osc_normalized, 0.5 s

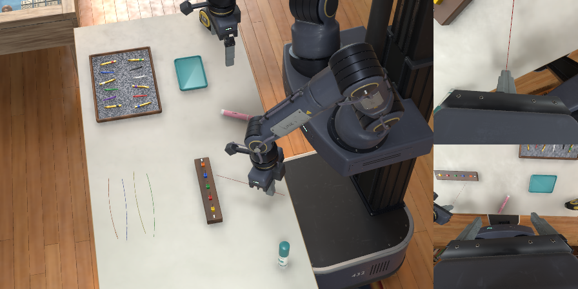R 369 -68 286, 0 0 -100, 0 -100 0, 110. L 342 238 45, -12 7 -99, -70 -72 3, 0. Camera 756 1206 1585, -17 -59 -79, -95 30 -2

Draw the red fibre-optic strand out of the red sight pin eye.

[0.000, 0.000, 0.000, 0.000, 0.000, 0.000, -1.00, 0.021, 0.004, -0.168, -0.086, -0.122, -0.415, 0.99]
